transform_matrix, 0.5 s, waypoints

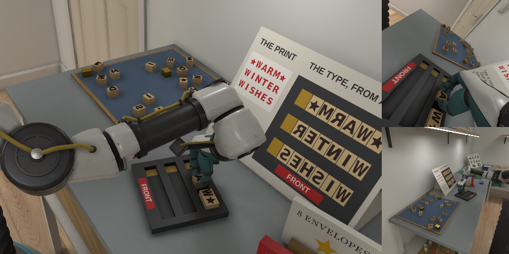R 432 -528 33, -1 1 -100, 53 84 0, 17, tips 15 31 125, 23 62 126, 6 63 125, -10 43 56, -22 42 51. Base. Camera -77 -885 635, 63 49 -60, 65 -76 6
matrix: -0.845 0.535 -0.012 0.432 0.535 0.845 0.014 -0.528 0.018 0.005 -1.000 0.033; gripper: 0.017; thumb: 0.015 0.031 0.125; index: 0.023 0.062 0.126; middle: 0.006 0.063 0.125; ring: -0.010 0.043 0.056; little: -0.022 0.042 0.051
base: 0.000 0.000 0.000

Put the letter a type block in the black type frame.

matrix: -0.845 0.535 -0.013 0.432 0.535 0.845 0.012 -0.528 0.017 0.003 -1.000 0.033; gripper: 0.028; thumb: 0.015 0.024 0.125; index: 0.024 0.069 0.126; middle: 0.006 0.070 0.125; ring: -0.010 0.042 0.058; little: -0.022 0.041 0.052
